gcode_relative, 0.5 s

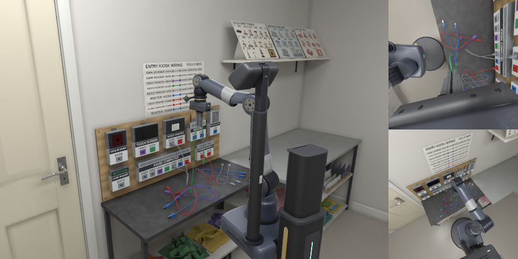R 431 133 449, -1 6 -100, 94 33 1, 2. Base. Camera -828 842 820, 85 -46 -27, -48 -88 0

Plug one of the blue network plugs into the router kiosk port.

G91 G1 X-20.6 Y43.9 Z0.1 A-0.1 B0.4 C-24.8 S0.0
